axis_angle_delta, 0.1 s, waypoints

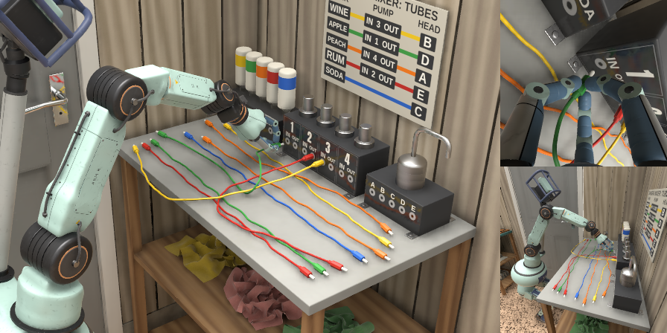R 669 111 54, 72 -4 -70, 32 -87 38, 10, tips 0 -12 147, 9 5 144, -14 10 147. Base. Camera -453 -1343 975, 51 71 -48, 82 -58 1

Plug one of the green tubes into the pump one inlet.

position: 0.8 0.1 0.2; rotation: -0.05 -0.97 -0.23 3.0; gripper: 0.0; thumb: 0.0 0.5 -0.2; index: 0.1 0.0 0.0; middle: 0.5 -0.7 -0.3
base: 0.0 0.0 0.0
